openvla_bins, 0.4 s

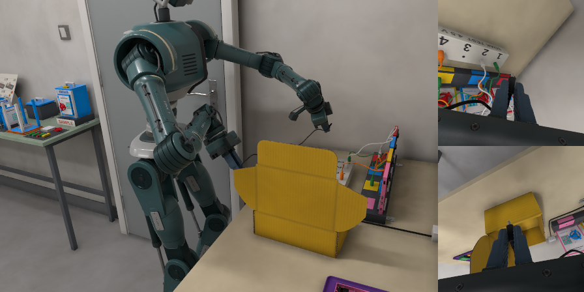R 66 77 1169, 53 84 -2, 64 -39 67, 10. L 397 -70 1341, 49 53 69, 4 -80 60, 10. Base. Camera 676, -6 -92 -38

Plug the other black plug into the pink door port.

128 128 128 128 128 128 0 128 128 128 128 128 128 1 154 163 151
